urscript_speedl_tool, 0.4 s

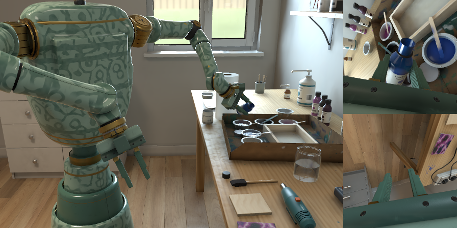R -86 403 720, 41 88 -24, 89 -34 31, 35. L 333 435 1393, 73 64 23, -48 73 -50, 40. Camera 566, 0 31 95, 100 1 0

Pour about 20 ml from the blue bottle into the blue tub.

speedl(in_tool([0.000, 0.000, 0.000, 0.00, 0.00, 0.00]), a=5) # right
rq_move(173) # right
speedl(in_tool([0.000, 0.000, 0.000, 0.00, 0.00, 0.00]), a=5) # left
rq_move(177) # left
